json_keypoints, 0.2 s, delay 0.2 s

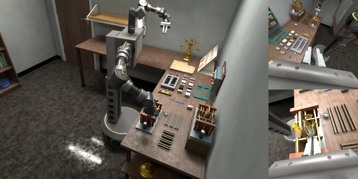R 374 -476 126, 8 62 -78, 99 -13 0, 5. L 312 465 487, 5 -79 -60, -100 -5 -2, 15. Base. Camera 430 -1484 1063, -17 79 -58, 97 25 6
{"right": {"points": [364.7, -550.4, 219.7, 362.1, -474.3, 126.1, 386.6, -477.6, 126.0]}, "left": {"points": [305.4, 560.2, 559.8, 294.7, 464.0, 486.8, 329.3, 465.7, 487.6]}, "base": [0.0, 0.0, 0.000]}

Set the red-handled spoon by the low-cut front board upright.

{"right": {"points": [364.7, -552.9, 222.3, 354.6, -475.8, 128.8, 393.9, -481.1, 128.6]}, "left": {"points": [305.4, 560.1, 559.8, 294.6, 463.9, 486.8, 329.3, 465.6, 487.7]}}
